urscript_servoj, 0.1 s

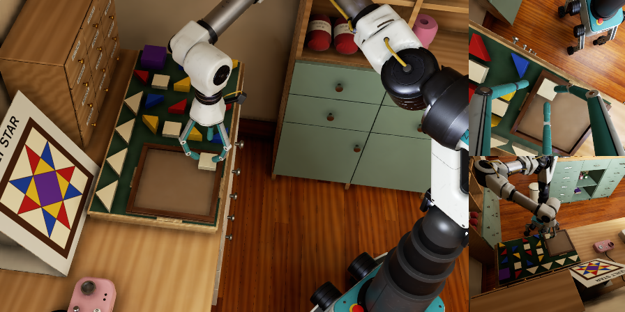R joints 56 107 -68 113 -86 73 145, 315 -506 78, 0 0 -100, 73 68 0, 54, tips 0 -52 199, 21 12 200, -21 12 199. Torso joints 309. Base. Camera 855 157 1165, -43 -44 -79, -77 63 6
servoj([0.9727, 1.8638, -1.1856, 1.9699, -1.5061, 1.2665, 2.5234])
rq_move(177)
set_thumb([0.000, -0.052, 0.199])
set_index([0.021, 0.012, 0.200])
set_middle([-0.021, 0.012, 0.199])
set_torso([0.309])
set_base([0.000, 0.000, 0.0000])

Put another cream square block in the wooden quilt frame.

servoj([1.0038, 1.9829, -1.2825, 1.8895, -1.4305, 1.2144, 2.3001])
rq_move(178)
set_thumb([0.000, -0.051, 0.199])
set_base([0.000, 0.000, 0.0001])
